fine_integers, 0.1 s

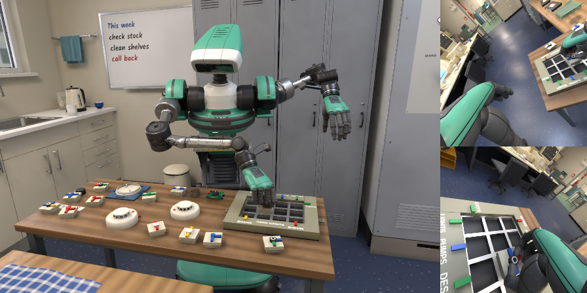R 542 139 833, 2 5 -100, 88 48 4, 6, tips 18 32 106, 19 61 108, 6 45 66, -10 42 59, -21 41 54. L 374 401 1035, 0 1 -100, -100 1 0, 96, tips 15 12 123, 21 -106 124, 4 -106 125, -13 -107 122, -28 -104 102. Base. Camera 1389 15 1287, -96 -2 -28, -1 100 -3
54198,13921,83286,-15915,-26953,-850,627,1783,3162,10622,1851,6120,10770,621,4460,6635,-967,4176,5864,-2118,4050,5356,37403,40135,103485,-22100,22225,84,9600,1512,1200,12309,2106,-10567,12423,401,-10622,12529,-1251,-10689,12155,-2811,-10440,10220,0,0,0

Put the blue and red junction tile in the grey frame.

54406,13879,83248,-15923,-26947,-847,339,1780,3262,10543,1900,5792,10606,622,4459,6645,-980,4260,5792,-2081,4049,5379,37410,40119,103486,-22100,22225,86,9600,1512,1200,12309,2106,-10567,12423,401,-10622,12529,-1251,-10689,12155,-2811,-10440,10220,-2,-7,4
